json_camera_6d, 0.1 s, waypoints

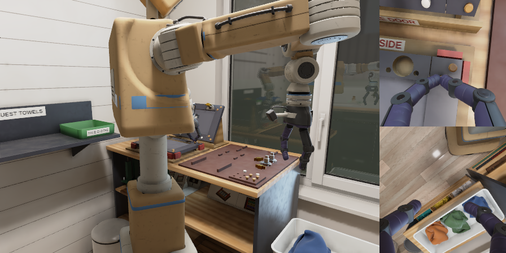R 283 89 680, 0 98 19, -17 -19 97, 61, tips 0 -39 146, 0 38 147. L 34 80 1539, 21 85 48, 85 8 -51, 0, tips 0 3 144, 0 -9 147. Base. Camera 1310, 0 -98 -19
{"right": {"position": [0.283, 0.089, 0.680], "rotation": [-0.986, 0.036, -0.164, -0.168, -0.189, 0.968], "gripper": 0.061, "thumb": [0.000, -0.039, 0.146], "index": [0.000, 0.038, 0.147]}, "left": {"position": [0.034, 0.080, 1.539], "rotation": [0.477, -0.517, 0.711, 0.854, 0.082, -0.513], "gripper": 0.000, "thumb": [0.000, 0.003, 0.144], "index": [0.000, -0.009, 0.147]}, "base": [0.000, 0.000, 0.000]}

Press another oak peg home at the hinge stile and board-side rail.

{"right": {"position": [0.283, 0.089, 0.681], "rotation": [-0.986, 0.036, -0.164, -0.168, -0.187, 0.968], "gripper": 0.061, "thumb": [0.000, -0.039, 0.146], "index": [0.000, 0.039, 0.147]}, "left": {"position": [0.030, 0.090, 1.537], "rotation": [0.479, -0.508, 0.716, 0.854, 0.082, -0.513], "gripper": 0.000, "thumb": [0.000, -0.014, 0.134], "index": [0.000, 0.024, 0.127]}, "base": [0.000, 0.000, 0.001]}
